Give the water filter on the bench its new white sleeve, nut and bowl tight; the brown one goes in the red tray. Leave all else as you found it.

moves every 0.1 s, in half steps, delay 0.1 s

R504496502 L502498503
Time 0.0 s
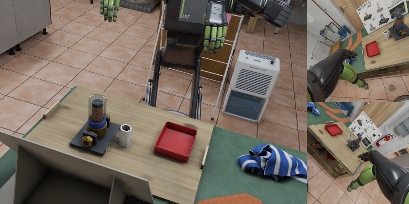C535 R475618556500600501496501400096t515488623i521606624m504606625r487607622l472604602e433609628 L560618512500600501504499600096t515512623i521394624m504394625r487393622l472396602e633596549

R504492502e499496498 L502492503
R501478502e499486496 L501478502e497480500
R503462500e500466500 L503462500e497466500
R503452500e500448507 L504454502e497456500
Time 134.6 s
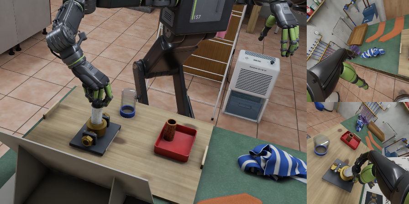C535 R472654457500600500594500466025t515529623i524568625m506570625r490540562l479540556e449599535 L612605493500600501458499591096t515512623i521394624m504394625r487393622l472396602e661584559

R499496503501594497500r500500497l500500498
R499496503501588497500i498489497l500500498e482526555
R499496503499582498500r500501498l500501498
R499496503499580498500
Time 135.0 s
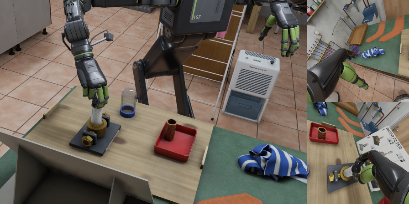C535 R472654457500600501551501414025t516529623i524568625m506569625r490540558l479540553e442605550 L612605493500600501458499591096t515512623i521394624m504394625r487393622l472396602e660584559

R500496504502580499500
R500496504502580499500r499501499l500501499
R500498504502584499500
R500500504503588501500
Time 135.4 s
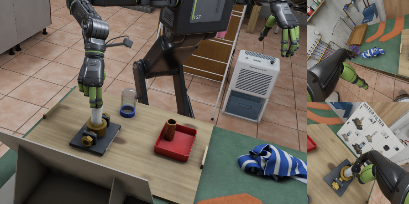C535 R472654457501600500493500400025t516529623i524568625m506569625r490542557l478541552e441604553 L612605492500600501458499591096t515512623i521394624m504394625r487393622l472396602e660584558

R499500503503594501500r500501499
R499502503504602500500
R497502504504606500500
R497502504503608501500t499518494m500490497r500501499l500500499
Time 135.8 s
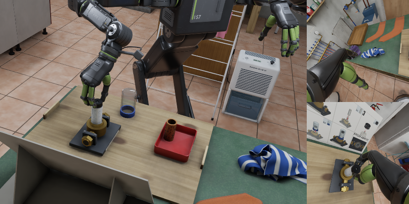C535 R473654457501600500428501431025t517528624i524567625m506568625r490542556l478542551e445601542 L612605493500600501458499591096t515512623i521394624m504394625r487393622l472396602e660584558

R497502504503608501500e558476417
R498502505504608500500
R498502505503608501500t499520494i499492498m500492498
R498502505503608501500e565490436
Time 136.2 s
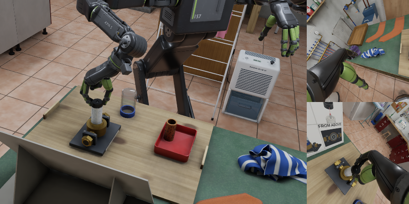C535 R473654457501600500400501504025t516526624i524566624m506566625r490543555l478542551e456596524 L612605492500600501458499591096t515512623i521394624m504394625r487393622l472396602e660583558

R498500505503600501500t500513497i499496499m500496499
R498500505502582499500t501502500i499500500m500499500
R498500505500558500500t501498500i500502500m500501500
R500500504500528500500t501497500i500504500m500504500e520494486
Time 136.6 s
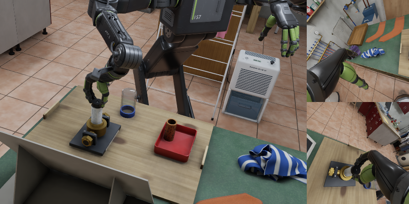C535 R473654457501600500424500565027t514524624i524566624m507567625r490543555l478542551e468595513 L612605492500600501458499591096t515512623i521394624m504394625r487393622l472396602e660584558

Rt501495500i500507501m500507500r500499501l500499501
Rt501495500i500507501m500507500r500499502l501497503
Rr500499505l500499504
Rt500499500r500499504l501499503
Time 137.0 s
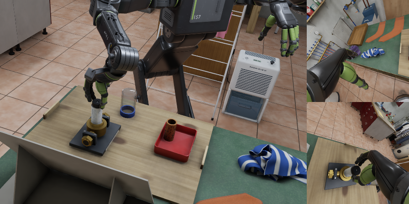C535 R473654457501600500429500571041t515518624i524573625m507574625r490542557l478540553e470594512 L612605493500600501458499591096t515512623i521394624m504394625r487393622l472396602e660584558

Ri500501500r500499506l501500505
Ri500501500r500499505
R502498504500492500500r500499504l500500504
R502498504498464501500r500500502
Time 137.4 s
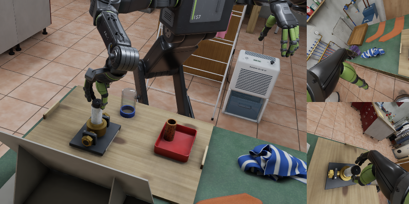C535 R473654457500600500429500570042t515518624i524575625m507575625r490541564l479539558e470594512 L612605493500600501458499591096t515512623i521394624m504394625r487393622l472396602e660584558

R500498504498432501500
R501496506498406501500r500500501
R503498505498390501500
R502498504497384499500
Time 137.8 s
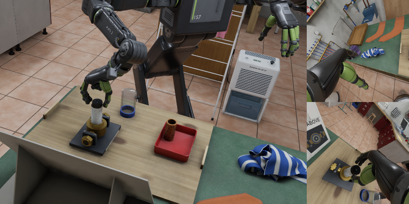C535 R472654457500600500402500520042t515518624i524575625m507575625r490540566l478539560e463595518 L612605493500600501458499591096t515512623i521394624m504394625r487393622l472396602e661584559

R502496504497384499500
R502496504496386500500
R504496503496386500500
R502496504496392500500e459530586
